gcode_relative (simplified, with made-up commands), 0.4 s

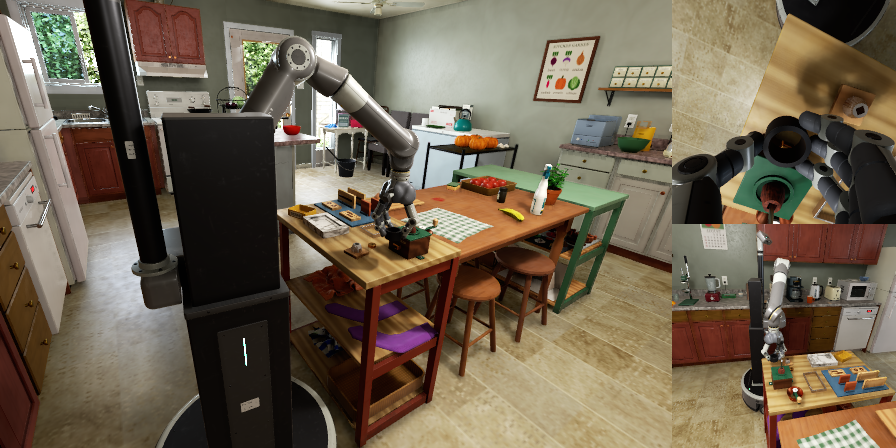R 50 -545 922, 0 0 -100, 87 49 0, 50, tips 0 -34 175, 30 25 177, 0 39 179, -30 26 177. Base. Camera -796 77 1362, 83 -40 -38, -42 -91 3

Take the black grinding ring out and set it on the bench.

G91 G1 X-4.4 Y9.2 Z-71.4 A0.0 B0.0 C0.0 S35.3
